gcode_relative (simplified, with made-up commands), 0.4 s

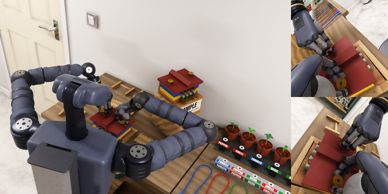R 428 -53 109, 0 -1 -100, 51 86 -1, 20, tips 14 29 124, 23 65 125, 6 64 124, -9 41 57, -21 41 52. L 479 75 109, -1 0 -100, 34 94 0, 20, tips 15 -30 124, 24 -66 125, 6 -64 125, -9 -41 57, -21 -41 52. Base. Camera -672 -394 1153, 78 17 -61, 26 -96 7

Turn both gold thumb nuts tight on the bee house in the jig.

T1 G91 G1 X-0.4 Y0.4 Z0.1 A0.3 B0.2 C-42.2 S5.4
T1 M100 (thumb) 0.2 1.3 -0.9
T1 M100 (index) -0.2 -0.9 -0.8
T1 M100 (ring) -0.5 1.0 -0.5
T2 G91 G1 X-0.5 Y-0.1 Z-0.3 A-0.2 B0.1 C-42.7 S5.0
T2 M100 (thumb) -0.1 1.3 0.5
T2 M100 (middle) 1.0 1.0 -0.7
T2 M100 (ring) -1.1 -2.0 -1.1
